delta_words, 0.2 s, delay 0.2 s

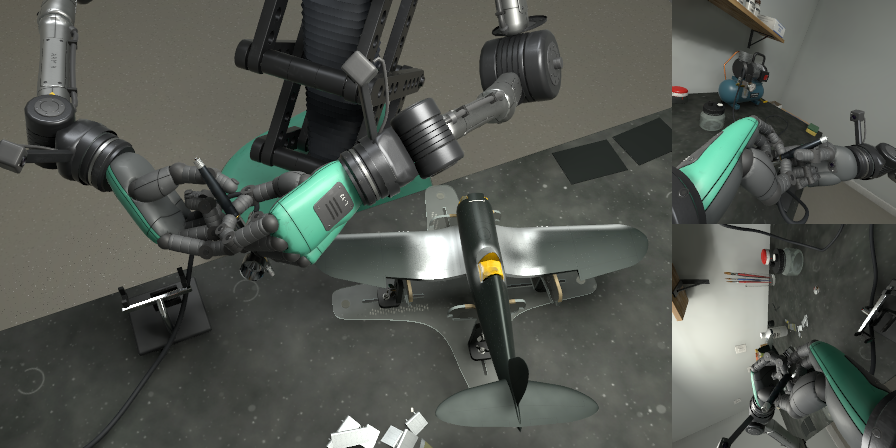R -105 542 396, 95 -32 -4, 20 68 -70, 19, tips 14 33 121, 13 90 125, 6 44 71, -10 40 63, -21 39 57. L -113 565 388, -86 47 18, 29 17 94, 0, tips 19 -35 107, 19 -54 106, 6 -45 63, -10 -43 55, -22 -42 51. Camera 748, 0 83 56, 100 0 0

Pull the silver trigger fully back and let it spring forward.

R up 9 away 3 tipnear 1 tipright 1 open 5t502487503i502488501m500500495r500500495l500501497 L down 9 near 1 tipaway 1t502478486i504518488m500501500r500499501l501500501
